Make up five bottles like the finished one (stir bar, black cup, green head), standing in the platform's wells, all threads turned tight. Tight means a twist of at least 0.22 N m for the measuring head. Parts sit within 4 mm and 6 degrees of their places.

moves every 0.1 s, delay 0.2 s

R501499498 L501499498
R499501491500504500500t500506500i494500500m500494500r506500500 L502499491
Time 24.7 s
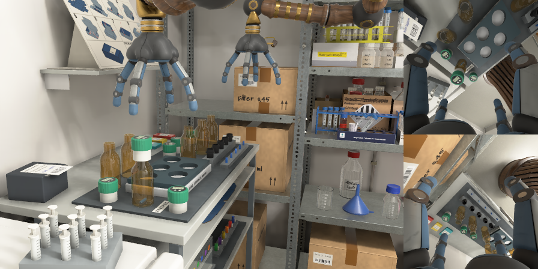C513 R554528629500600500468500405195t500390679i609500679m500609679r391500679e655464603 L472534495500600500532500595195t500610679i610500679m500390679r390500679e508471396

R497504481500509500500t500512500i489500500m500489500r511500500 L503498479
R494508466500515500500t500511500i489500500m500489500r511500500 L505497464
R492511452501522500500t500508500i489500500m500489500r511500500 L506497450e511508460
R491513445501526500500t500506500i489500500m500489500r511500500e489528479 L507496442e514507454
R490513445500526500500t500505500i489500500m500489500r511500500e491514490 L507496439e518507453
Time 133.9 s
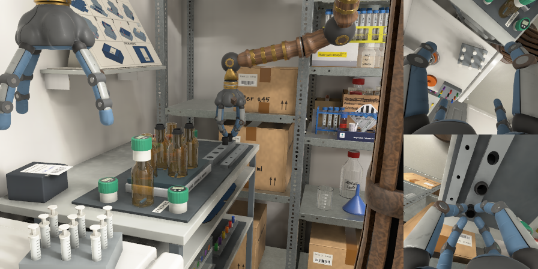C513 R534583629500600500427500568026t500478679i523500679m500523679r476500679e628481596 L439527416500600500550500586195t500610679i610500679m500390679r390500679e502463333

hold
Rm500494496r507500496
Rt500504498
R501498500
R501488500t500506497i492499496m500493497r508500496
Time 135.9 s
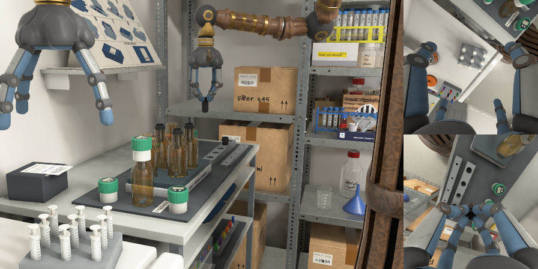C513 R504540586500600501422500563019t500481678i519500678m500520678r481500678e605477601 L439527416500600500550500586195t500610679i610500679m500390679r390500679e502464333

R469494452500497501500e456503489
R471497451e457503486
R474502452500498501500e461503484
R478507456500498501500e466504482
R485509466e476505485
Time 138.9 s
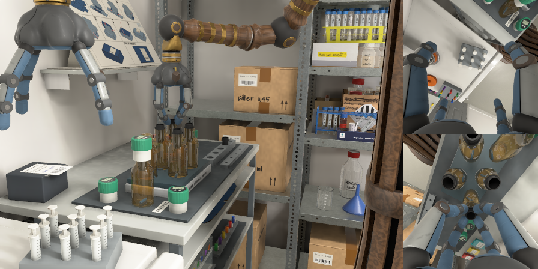C513 R480554546500600500418500557026t500477678i523500678m500523678r477500678e577483587 L439527416500600500550500586195t500610679i610500679m500390679r390500679e502464333

Rt500499500r499500500
Rm500501500r499500500
R502494501t500495501i504500501m500505501r495500501
R503485502
R507479510
R513480521500501500500i502500500
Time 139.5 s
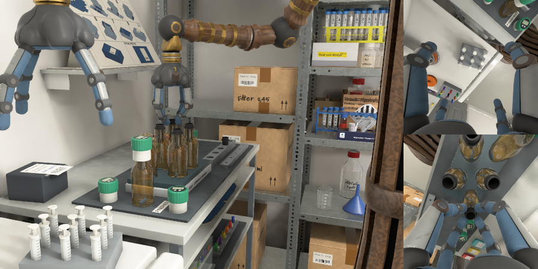C513 R480552547500600500418500557035t500472679i527500679m500527678r473500679e577483588 L439527416500600500550500586195t500610679i610500679m500390679r390500679e502464333

R520486534e521493517
R527494544500501500500e530493519
R530502549500502500500e536495515
R531512549500502499500e536498511
R530519547500502499500e534499508
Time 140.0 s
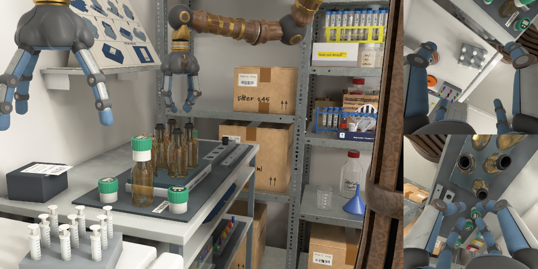C513 R490545563499600500419499558039t500470679i530500679m500530679r471500679e592480596 L439527416500600500550500586195t500610679i610500679m500390679r390500679e502464333

R529521546500502500500e533499506
R530521546500502500500e532497505
R531522546500502499500e530497503
R533523544e528498502
R534524542501502500500e528498501
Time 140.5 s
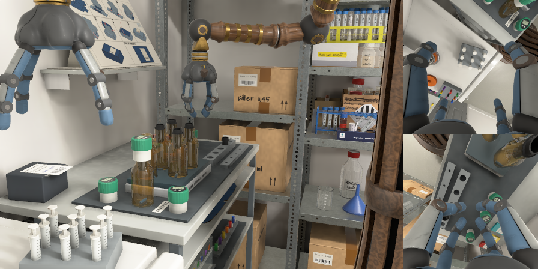C513 R505556589500600500421500561039t500470679i530500679m500530679r470500679e611479599 L439527416500600500550500586195t500610679i610500679m500390679r390500679e502464333

R536525538e528499499
R536525534e526499497
R532522526e521499497
R523515517
R514508510
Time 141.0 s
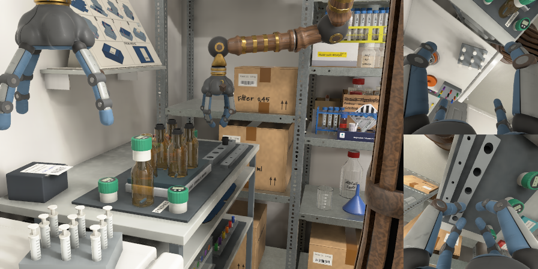C513 R524570610500600500422500563039t500470679i530500679m500530679r470500679e627479598 L439527416500600500550500586195t500610679i610500679m500390679r390500679e502464333

R506504504
R502501500
hold
hold
hold
